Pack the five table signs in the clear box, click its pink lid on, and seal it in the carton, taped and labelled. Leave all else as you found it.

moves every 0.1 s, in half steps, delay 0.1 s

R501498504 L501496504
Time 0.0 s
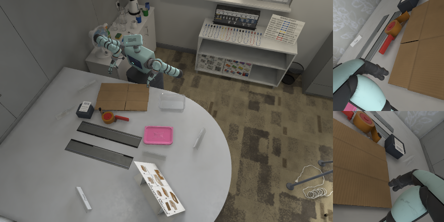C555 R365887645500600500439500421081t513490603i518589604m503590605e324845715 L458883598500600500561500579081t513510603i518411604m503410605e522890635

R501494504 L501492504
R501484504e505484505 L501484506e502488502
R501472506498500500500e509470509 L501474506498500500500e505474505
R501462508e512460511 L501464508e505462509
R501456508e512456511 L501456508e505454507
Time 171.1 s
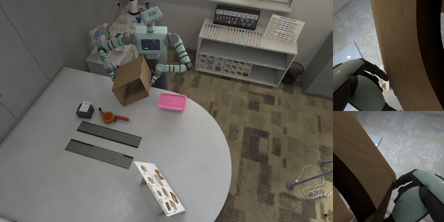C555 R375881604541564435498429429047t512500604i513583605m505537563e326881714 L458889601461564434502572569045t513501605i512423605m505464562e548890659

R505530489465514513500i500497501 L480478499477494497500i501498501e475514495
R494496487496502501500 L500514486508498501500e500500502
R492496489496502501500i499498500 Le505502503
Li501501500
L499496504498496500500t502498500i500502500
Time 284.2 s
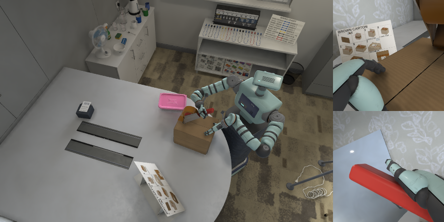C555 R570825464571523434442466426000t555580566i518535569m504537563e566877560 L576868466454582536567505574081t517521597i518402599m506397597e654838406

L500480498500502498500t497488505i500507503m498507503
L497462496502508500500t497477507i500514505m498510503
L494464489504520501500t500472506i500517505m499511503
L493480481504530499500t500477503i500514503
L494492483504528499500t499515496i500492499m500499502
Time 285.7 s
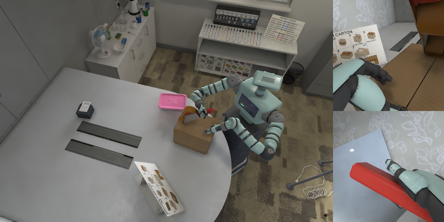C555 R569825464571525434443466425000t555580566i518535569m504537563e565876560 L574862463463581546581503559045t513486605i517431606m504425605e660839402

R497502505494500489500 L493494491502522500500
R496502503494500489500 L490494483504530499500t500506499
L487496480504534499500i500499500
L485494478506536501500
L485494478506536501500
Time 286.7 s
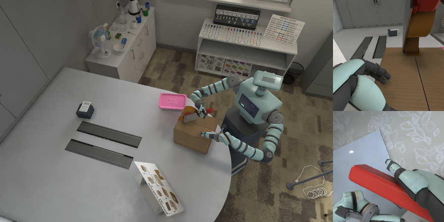C555 R569826464571523434442467426000t555580566i518535569m504537563e566877560 L569860452501575566600500499065t513500604i517422605m504422605e659850403

L490508489502524502500
L495518493502516500500
L497524496
R508504499495498495500 L500524500498502500500
R519508493497498496500 L500520502
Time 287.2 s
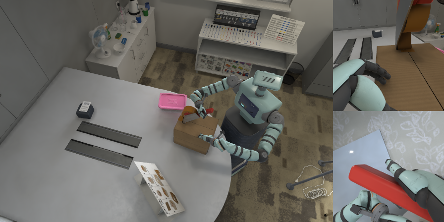C555 R569826464572523434442466426000t555580566i518535569m504537563e566877560 L567865450509574566599501485065t513500604i517422605m504422605e655855405

R535510487500500498500 L503514504
R546514482500500502500 L503512504500500498500m498499501
R549518477500500502500
R549518477500500502500 Lm497499502
R551518477501498504500
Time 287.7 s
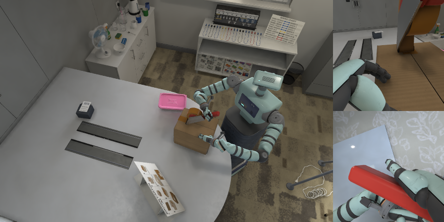C555 R580830460569530435444465425000t555580566i518535569m504537563e566877559 L568866450508574566599502485065t513500604i518422605m507422604e656856405

R551518477500498502500e515524476 Lm496499502
R552518479500500502500e517524474
R552516479500500502500e513518476 Lm495499502
R554512479500500500500e514518472
R555508476e516518468 Lm494499502
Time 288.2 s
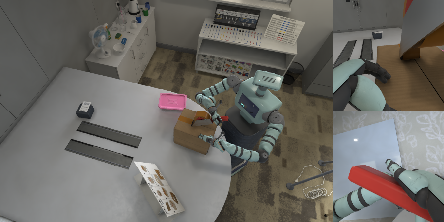C555 R596835453566540436448463423000t555580566i518535569m504537563e568879551 L568866450508574567599503485065t513500604i518422605m506422605e656856405

R557504476497498494500e519518465
R557502476497498494500e521518463 Lm493499502
R557502476497500494500e523518461
R559504474497500494500e527522458 Lm493498501
R559502474e529520458 Lm492498501
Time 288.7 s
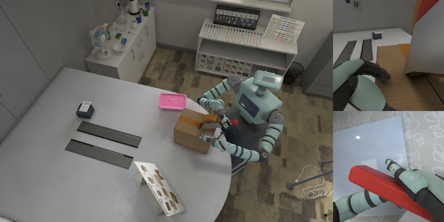C555 R610837447565542437449462423000t555580566i518535569m504537563e571879543 L568865450508574567599503485065t513500604i518422605m505422606e656856405

R557502476497500494500e531518459
R557502476e529516462 Lm492499501
R557502476497500494500e518500467
R557502476e505484475
R555502476497500494500e503476475
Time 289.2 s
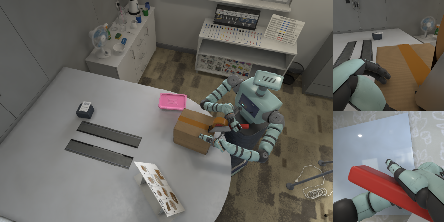C555 R626838440565543437450462422000t555580566i518535569m504537563e576878532 L568865450507574567599503485065t513500604i518422605m504422605e656856405

R548510479498498498500e500474482
R538520481500496502500e504488485
R526526484503496506500e507502489
R516532488503496510500i500499493m500500494e505506493
R503526495504496516500m500501493e494488501
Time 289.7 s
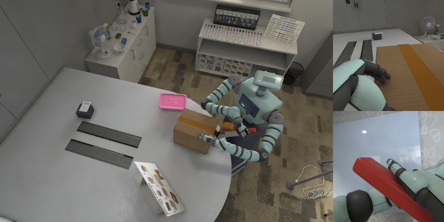C555 R638845434563550440455461420000t554582565i518535567m504536563e577871526 L568865450507574567599504485066t513500604i518422605m503421605e656856405

R494518501507496521500e486472504
R487512508509498523500e483464506
R483510510511498521500e479464511
R483512508508500515500e485478510
R491516505m500501493e495498507
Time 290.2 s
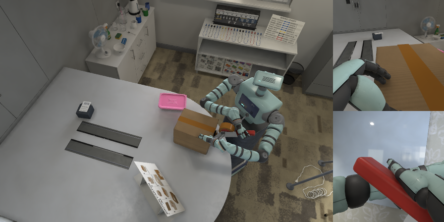C555 R635850435556562445463459417000t553583564i518535567m504536563e574866528 L568865450507574567599504485066t513500604i518422605m503421605e656856405

R495520505e499508506
R495520505e499510506
R494520503e497508506
R496520503500500502500e499510506 Lm494501500
R506512501499500496500
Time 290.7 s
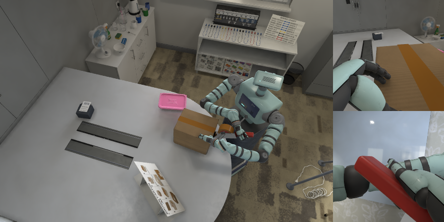C555 R635856435556562444463459417000t553583564i518535567m504535563e574870529 L568865450507574567599504485066t513500604i518422605m503421605e656856405

R522498497497500490500 Lm494501501
R535476491494500485500e517506477
R543456486494498483500e514486470 Lm494500502
R538434485494500487500e503450465
R528412486497500492500e495414464
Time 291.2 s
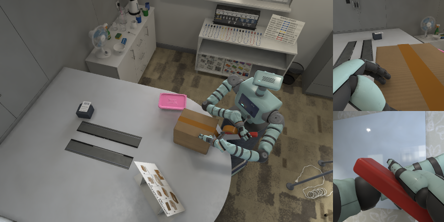C555 R644848431565548441456460419000t553582565i518535567m504535562e579870523 L567865450507574567599503485065t513500604i518422605m503421605e656856405

R510398497497500494500e483394480
R489396506497500492500e478406499
R474396514497500492500e483426506
R466396517495500493500e482434515
R474426514497500494500e486452514 Lm495501502
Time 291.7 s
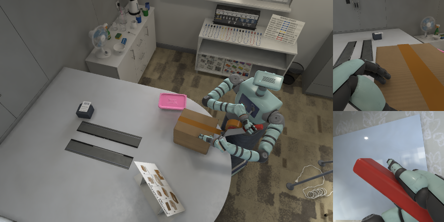C555 R642820432569539439453461421000t554582565i518534567m504535562e575848522 L567865450507574567599503485065t513500604i518422605m503422605e656856405

R487470508e491478509
Re498494502
Re498494502
hold
R499500504
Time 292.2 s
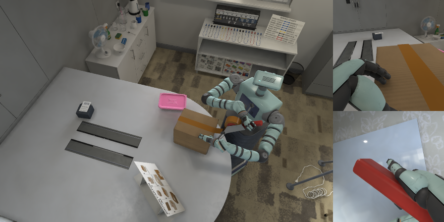C555 R641817432570537439452462421000t554582565i518534567m504535562e574846522 L567865450507574567599503485065t513500604i518422605m504422606e656856405

R502526502503502510500
R509568495507502519500
R511586492509502523500
R507586495509502523500e502526500
R500576500509502521500e497522506
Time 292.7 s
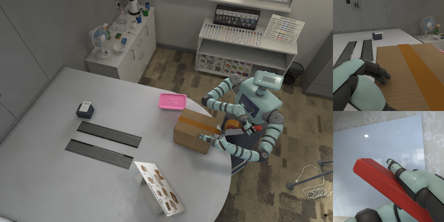C555 R643835431563549440456459420000t554582565i518534567m504535562e575854522 L567865450507574567599504485065t513500604i518422605m504422606e656856405

R490558503508500517500e493514511 Lm494501501
R481540507506500513500e486502518
R475530511505500509500e483498523
R474520514508500513500e481484523
R474510514509500519500e482464519
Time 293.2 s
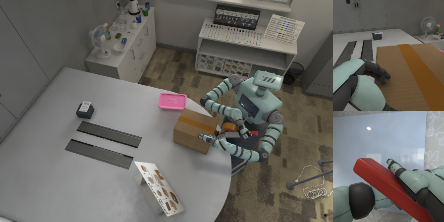C555 R639847432558556441459458419000t554582565i518534567m504535562e573858525 L567865450507574567599503485065t513500604i518422605m504422605e656856405

R477508511509500521500e482458517
R481508511509500519500e487464512
R487512508508500513500m500501493e491482509
R491516505e495496507
R492520503e497504505 Lm494502500
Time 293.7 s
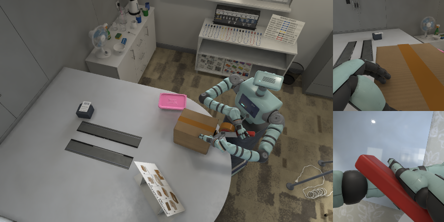C555 R635851434551566444464457417000t553583564i518535568m504535564e570853529 L568865450507574567599504485066t513500604i518422605m503421605e656856405

R492520503503500504500e500508502
R495518505e500510502
R497518505503500504500e500508502 Lm494502501
R496516503e497504505
R494508503503500504500e498500502
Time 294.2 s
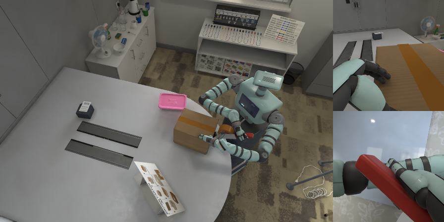C555 R634858434552565444464458417000t553583564i518535568m504535564e571860530 L568865450507574567599503485065t513500604i518422605m503421604e656856405

R494504503e496494503 Lm494502502
R496498503e498488498
R512490498499500496500e505502491
R531480494494500485500e517520479
R541462488492500483500e524514468 Lm495502502
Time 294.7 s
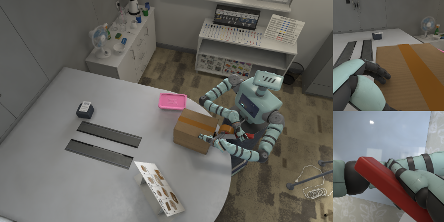C555 R638857433556559442461458418000t554582565i518534567m504535562e573864528 L567865450507574567599503485065t513500604i518422605m503422605e656856405

R541444486494500487500e525496462
R533424487497500490500e519470463
R523410491497500492500e514446466
R504404497497500492500e494426487
R485402508497500492500e488422500
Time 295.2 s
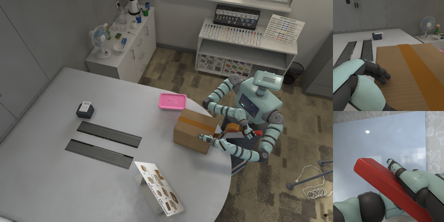C555 R646839429563549440456459420000t554582565i518534567m504535562e578860520 L567865450507574567599504485065t513500604i518422605m504421605e656856405

R472402514497502492500e485432510
R466404517495500493500e482438519
R476430515497500496500e484454518
R489472508m500501493e495478507
R498492502i500499494e498490502
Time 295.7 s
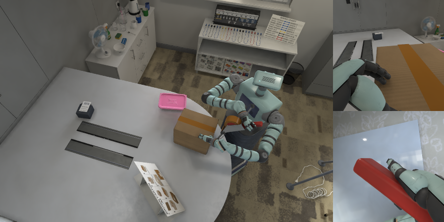C555 R640817432566542438452460422000t554582565i518534567m504535562e574843522 L567865450507574567599503485065t513500604i518422605m504422605e656856405

Re500496500
Re500496500
Re497494505 Lm494501501
Re497490505
Lt500498500i500502500m496502500
